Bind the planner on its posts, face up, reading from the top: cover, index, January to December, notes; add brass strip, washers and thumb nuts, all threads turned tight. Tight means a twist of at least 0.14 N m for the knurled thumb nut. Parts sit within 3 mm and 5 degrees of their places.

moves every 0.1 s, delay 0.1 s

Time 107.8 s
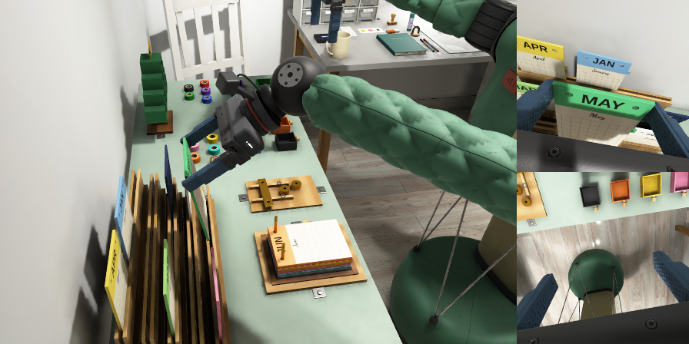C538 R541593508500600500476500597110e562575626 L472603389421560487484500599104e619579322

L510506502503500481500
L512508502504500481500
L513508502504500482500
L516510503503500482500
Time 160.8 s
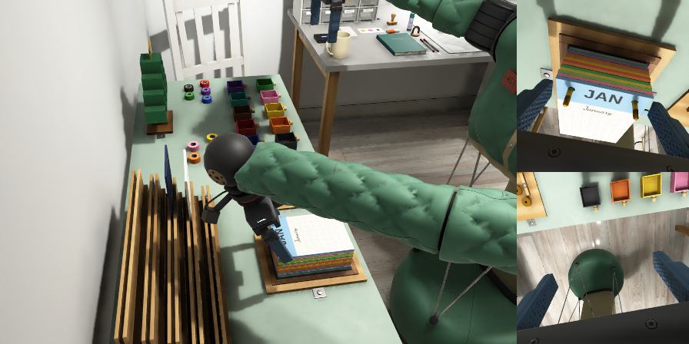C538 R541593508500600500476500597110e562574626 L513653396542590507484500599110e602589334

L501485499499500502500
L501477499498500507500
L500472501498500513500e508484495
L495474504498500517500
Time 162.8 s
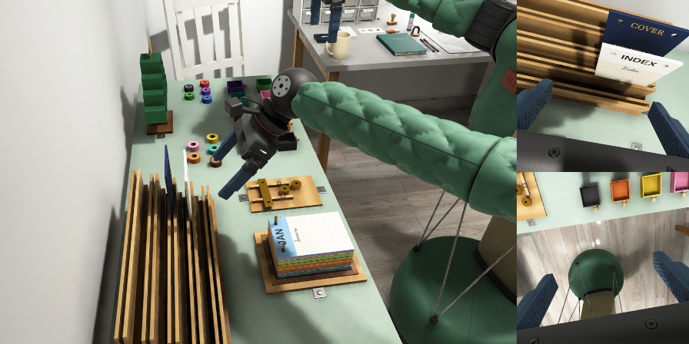C538 R541593508500600500476500597110e562574626 L481629414434574489484500599110e608577332

L482489511497500519500
L483489510497500518500
L485490509497500516500e488511509
L490492507498500512500
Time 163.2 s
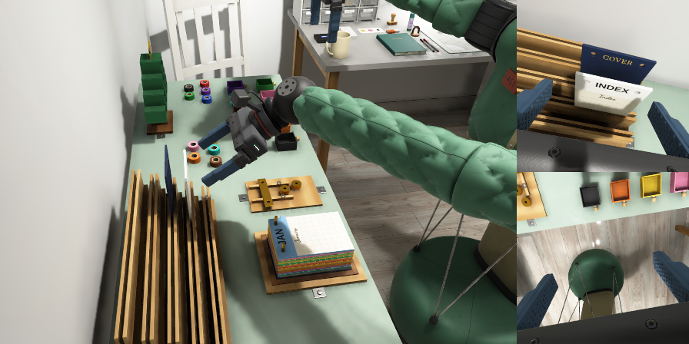C538 R541593508500600500476500597110e562574626 L473625419417553486484500599110e604581334

L495494504499500507500
L499496501499500504500
hold
hold
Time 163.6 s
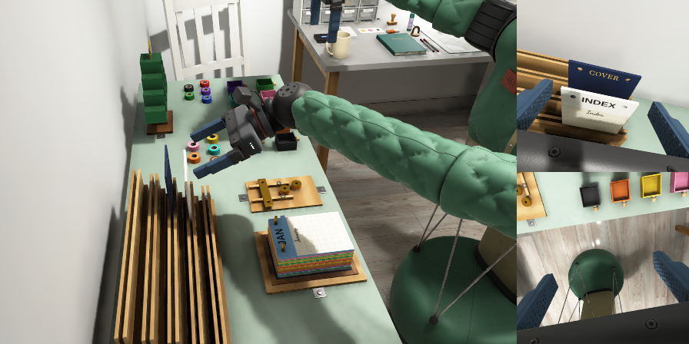C538 R541593508500600500476500597110e562574626 L470623422411542485484500599110e602583336

hold
hold
hold
L501499499
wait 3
L499500499
L496503498
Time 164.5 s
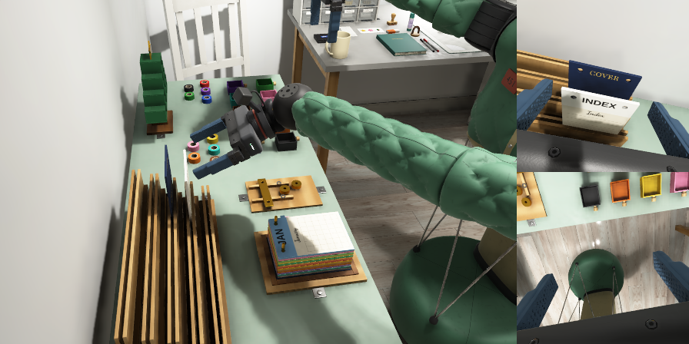C538 R541593508500600500476500597110e562574626 L470623422410542485484500599110e602583335

L493508498
L491511498
L492513498
L495513498
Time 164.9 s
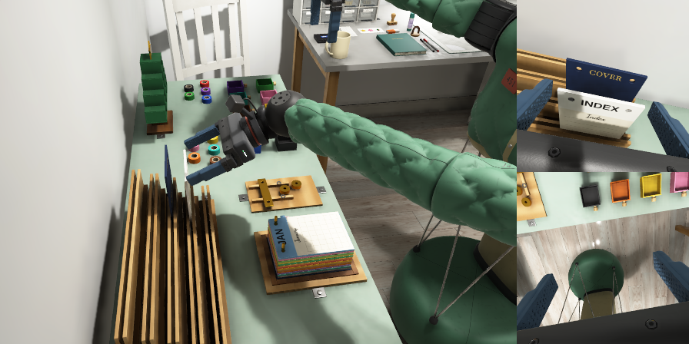C538 R541593508500600500476500597110e562574626 L466627421411542485484500599110e601585337

L498511499
L499507499
hold
L501500499
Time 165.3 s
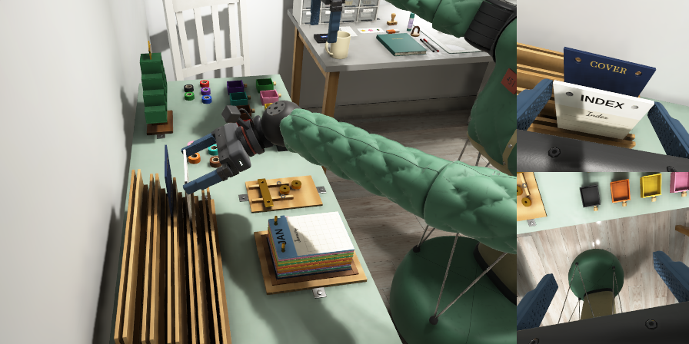C538 R541593508500600500476500597110e562574626 L464632421410542485484500599110e599588338

hold
hold
L501498499501500500490
hold
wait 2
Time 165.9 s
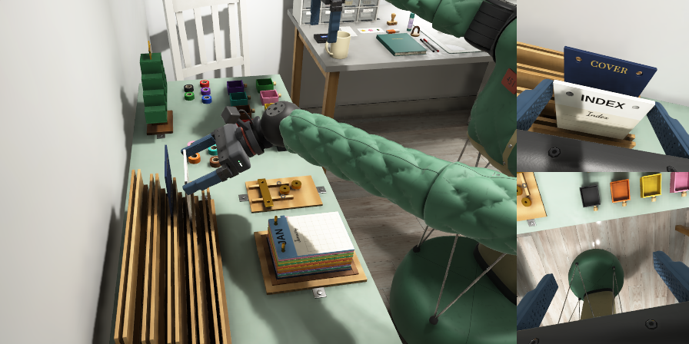C538 R541593508500600500476500597110e562574626 L464632421411542485484500599104e600588337

L502498500
L502493500
L501486499
L501479499
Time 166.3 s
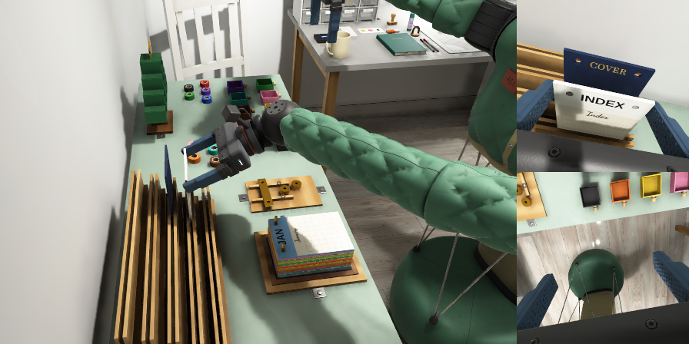C538 R541593508500600500476500597110e562574626 L464630421411542485484500599104e600588337

L501473499
L502467499
L502462499
L502455499500500499500e500475506
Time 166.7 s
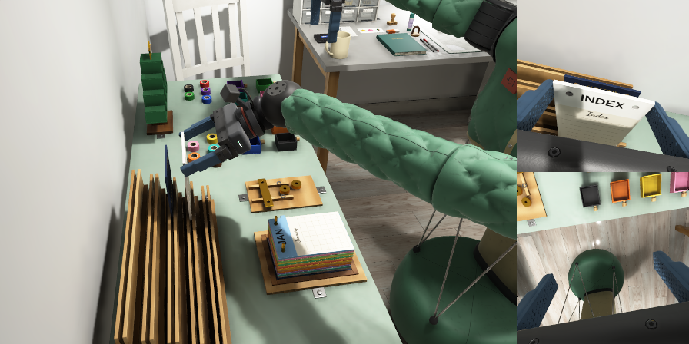C538 R541593508500600500476500597110e562574626 L464619421411542486484500599104e601583337

L503452498500500496500e501473506
L506465497501500490500e501477506
L509483496503500485500
L510497495504500482500
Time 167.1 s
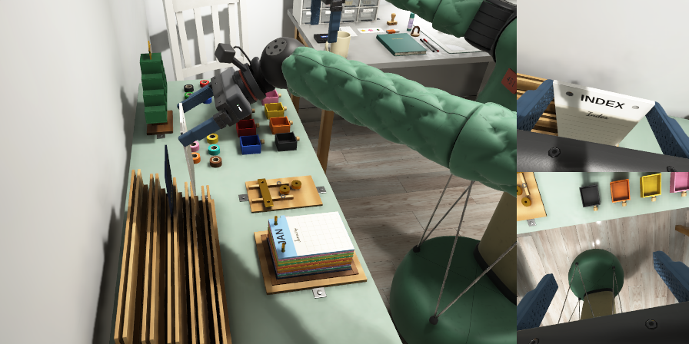C538 R541593508500600500476500597110e562574626 L466603420415552486484500599104e603571338

L511504494504500481500
L511506494503500482500
L513507494503500482500
L514508494503500481500
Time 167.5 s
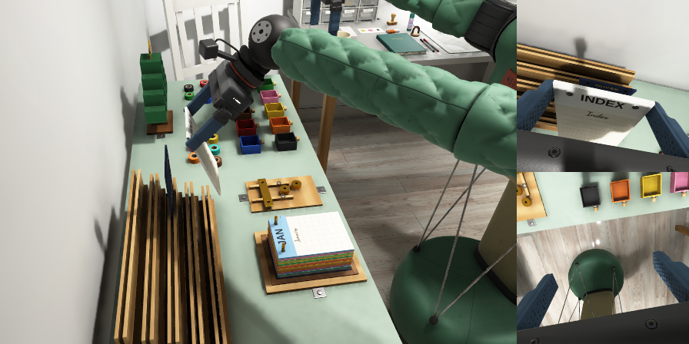C538 R541593508500600500476500597110e562574626 L470605418432573489484500599104e603567340

L516510493504500481500
L519513491504500481500
L522515489503500481500
L525518488503500482500
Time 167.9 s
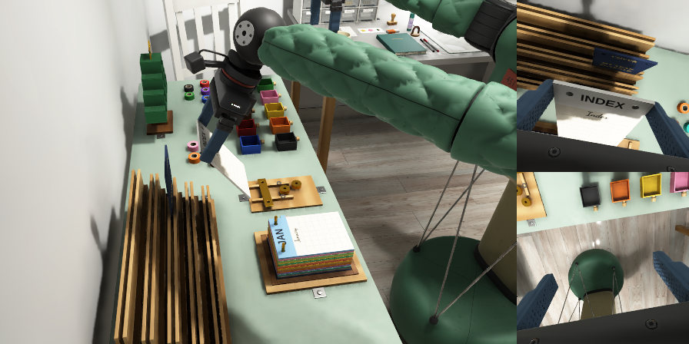C538 R541593508500600500476500597110e562574626 L477611414455589493484500599104e602567341

L528520487503500481500
L530522485503500481500
L530523485503500481500e498512498
L530523485503500481500
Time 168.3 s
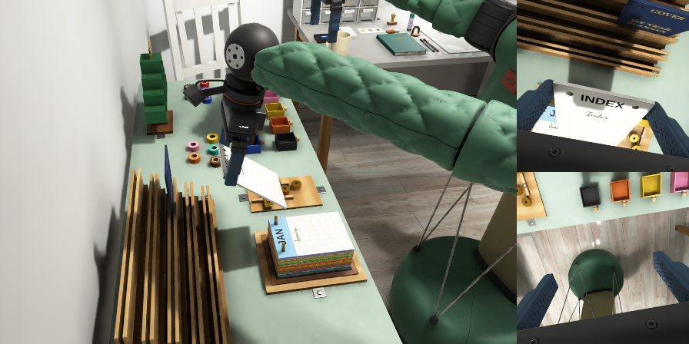C538 R541593508500600500476500597110e562574626 L488620409482598497484500599104e603570338

L530521485503500481500
L530521486504500482500
L531522486504500481500
L531521485503500481500
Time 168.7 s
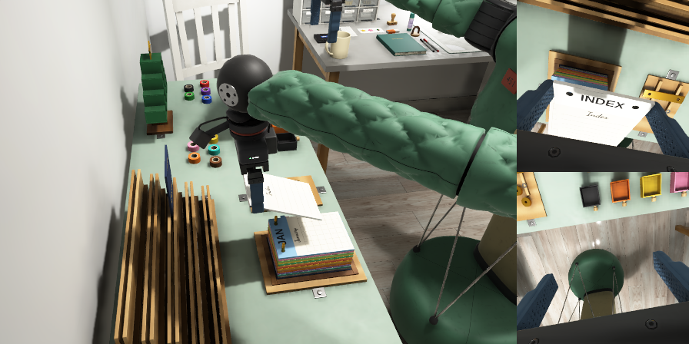C538 R541593508500600500476500597110e562574626 L501630403509600502485499599104e604575335

L529521485503500482500
L524523488503500483500
L518525492502500485500e489517507
L510522496501500490500
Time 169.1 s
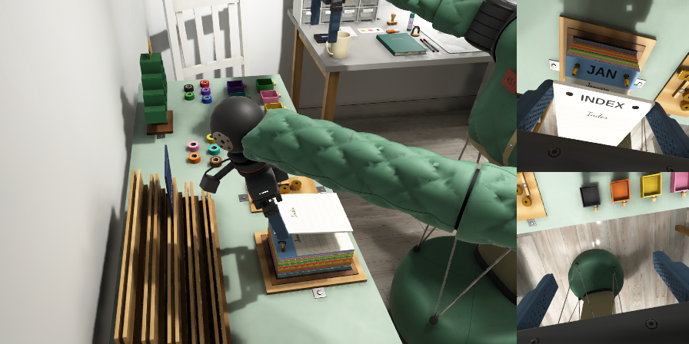C538 R541593508500600500476500597110e562574626 L512641397535594506484499599104e605582333

L504515499501500495500
L502507500500500498500
L501501500500500499500
hold
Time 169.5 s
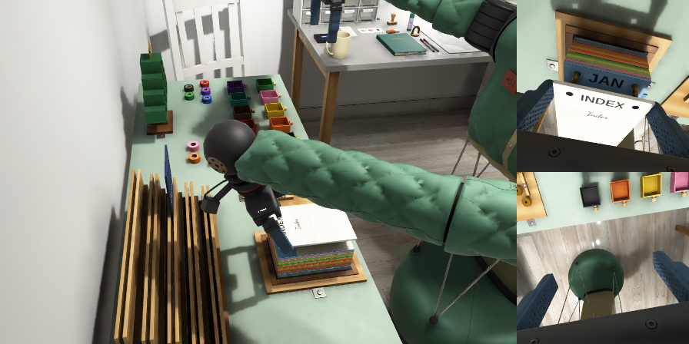C538 R541593508500600500476500597110e562574626 L513647396542591507485500599104e603586334

hold
L501499499
L501500499
L502501500
L502503500
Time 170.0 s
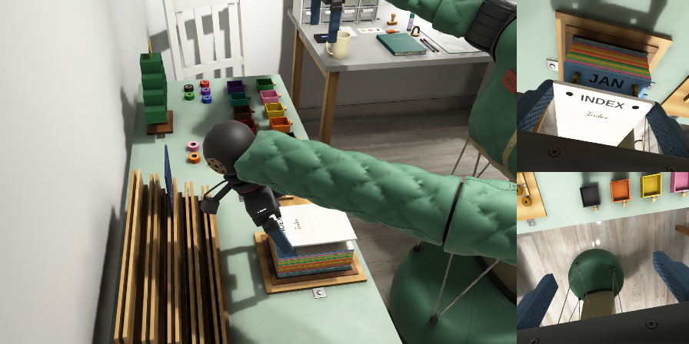C538 R541593508500600500476500597110e562574626 L513647396542590507484500599104e603586334

L501503500
L501503499
L501504500
L501504500
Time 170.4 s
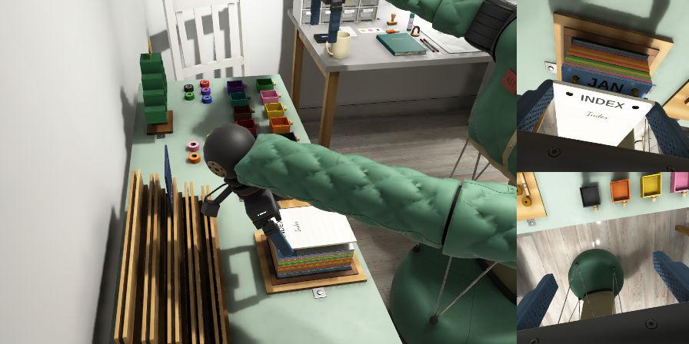C538 R541593508500600500476500597110e562574626 L513649396542590507484500599104e603587334

L501503500
L501503499
L501503500
L502502500
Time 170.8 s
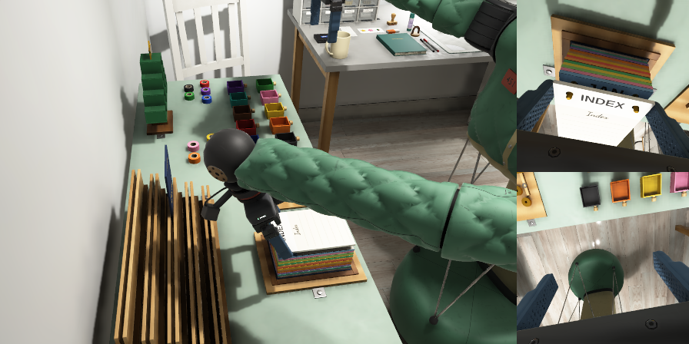C538 R541593508500600500476500597110e562574626 L513651396542591507484500599104e603588334

hold
hold
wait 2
L501499500500499500510
hold
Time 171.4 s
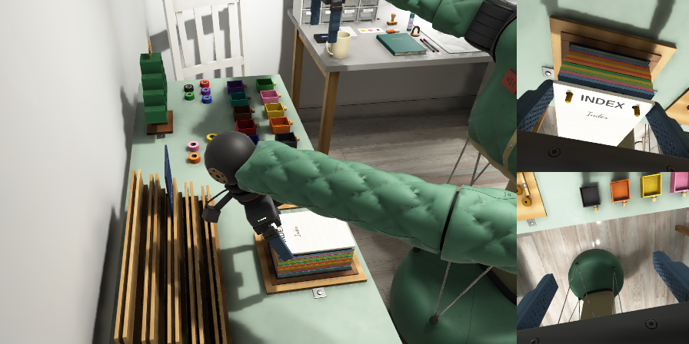C538 R541593508500600500476500597110e562574626 L513652396542591507484500599104e603588334

hold
hold
L501497499
L501492499500500501500
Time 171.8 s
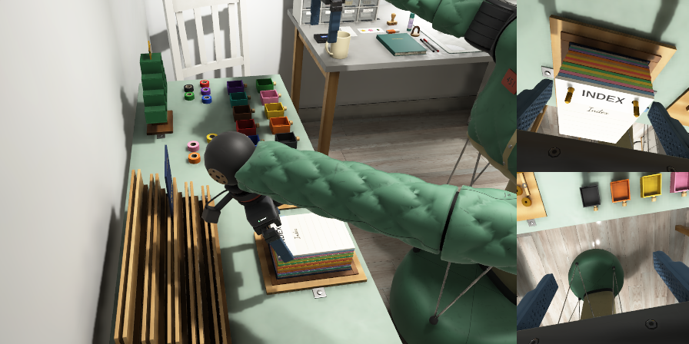C538 R541593508500600500476500597110e562574626 L513652396542591507484500599110e603589334

L501485500500500502500
L500477501499500507500
L497471502497500513500e506484497
L491474504497501517500e505484498
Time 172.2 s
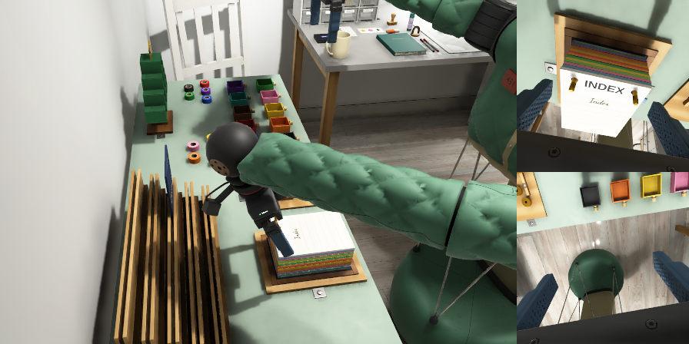C538 R541593508500600500476500597110e562574626 L513647396538592507484500599110e604586333

L485481507497500518500
L479487509497500519500
L476489510497500519500
L476490510497500519500
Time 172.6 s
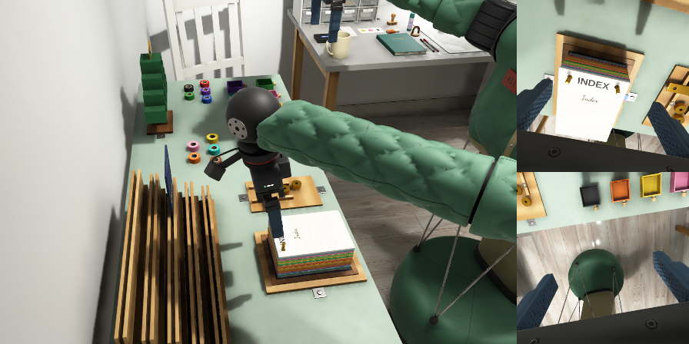C538 R541593508500600500476500597110e562574626 L506638399512599502484500599110e608580331

L476490510497500520500
L477490510496500519500
L476490510496500519500
L477490511497500519500e494498506
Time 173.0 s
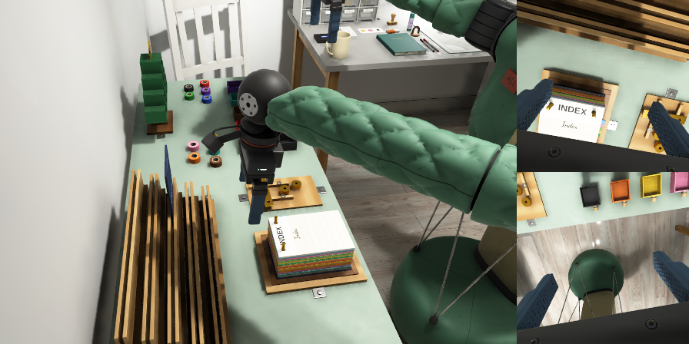C538 R541593508500600500476500597110e562574626 L496635404484599497484500599110e608578331

L477489510497500519500
L476488510497500520500
L477488510497500519500
L477488510497500519500
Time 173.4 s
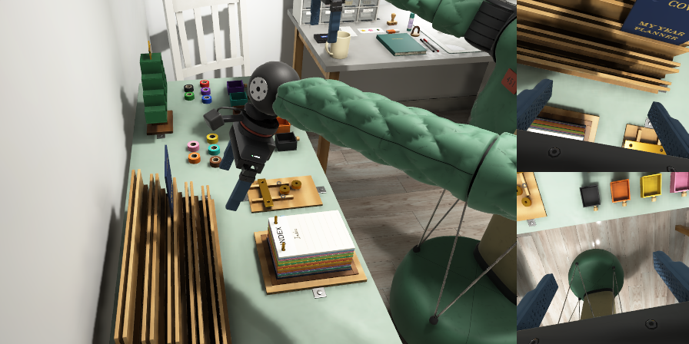C538 R541593508500600500476500597110e562574626 L485631408458590493484500599110e607576333

L477487511497500520500
L477487510497500520500
L478487511496501519500
L478487511496500519500
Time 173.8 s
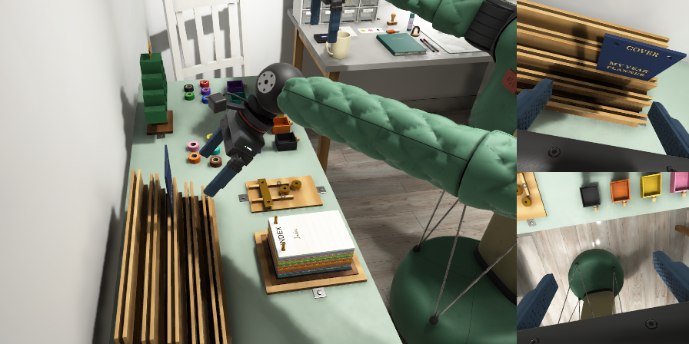C538 R541593508500600500476500597110e562574626 L475626413434575489484500599110e605576334

L479487510497500519500
L480488509497500518500
L482489508497500516500
L487490506498500512500
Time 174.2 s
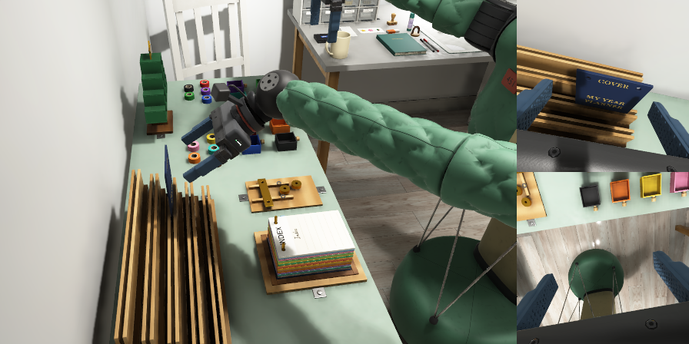C538 R541593508500600500476500597110e562574626 L465621418417554486484500599110e602579337

L493493503499500508500
hold
L501498500
L501498500500500501500
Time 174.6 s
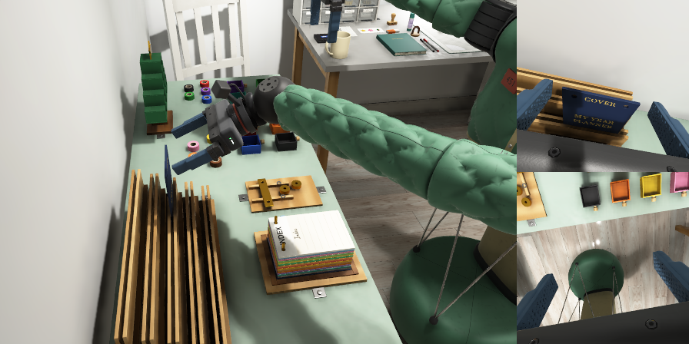C538 R541593508500600500476500597110e562574626 L461619420411543485484500599110e599582339

hold
hold
L499500499
L497503498
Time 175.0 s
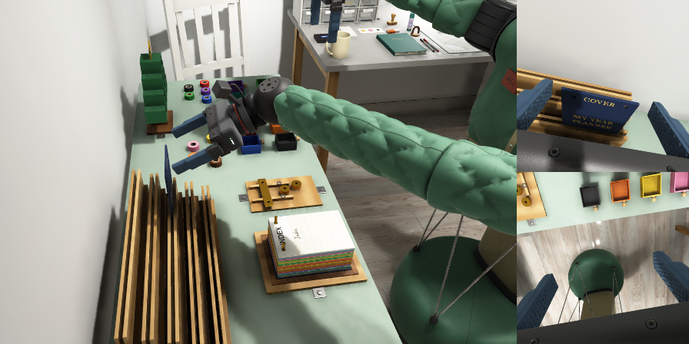C538 R541593508500600500476500597110e562574626 L461619420411542485484500599110e599582339

L493507498
L490511498
L492514498
L495515498
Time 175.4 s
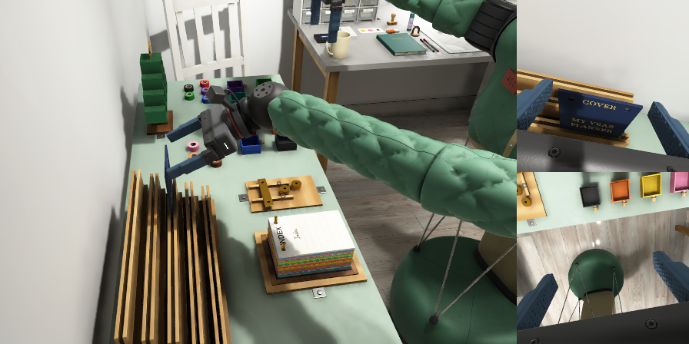C538 R541593508500600500476500597110e562574626 L457622420411542485484500599110e598584340

L498511498
L499506498
L501502499
hold
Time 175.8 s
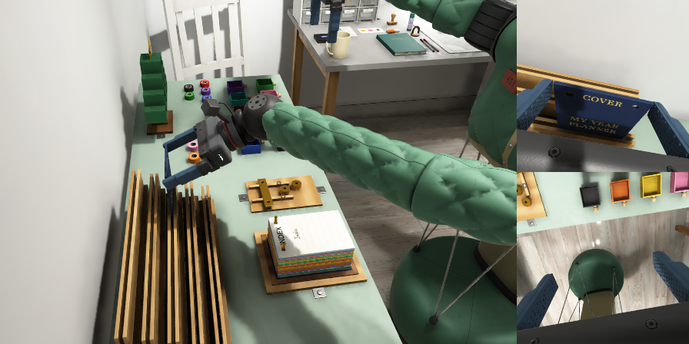C538 R541593508500600500476500597110e562574626 L455627419411542485484500599110e596587341

hold
hold
L501498499500500500490
hold
hold
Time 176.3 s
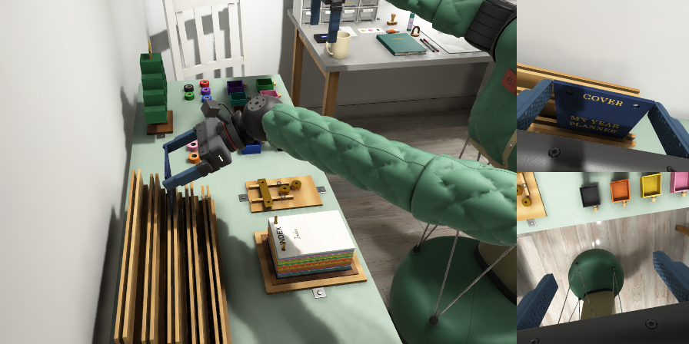C538 R541593508500600500476500597110e562574626 L455628419411542485484500599110e596588341

hold
hold
hold
L501496499e497498504
L501490499e497496504
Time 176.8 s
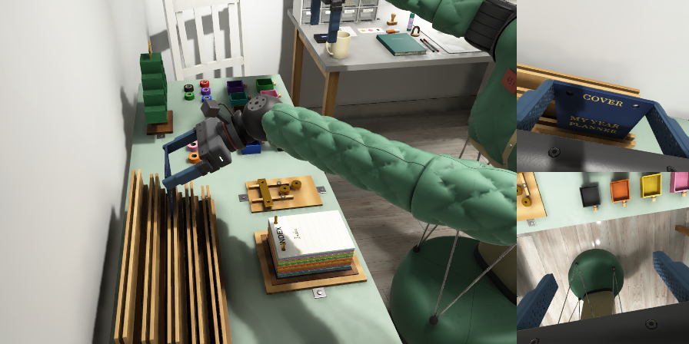C538 R541593508500600500476500597110e562574626 L455628419411542485484500599104e596587341

L502482500
L502476500
L501471499
L501466499
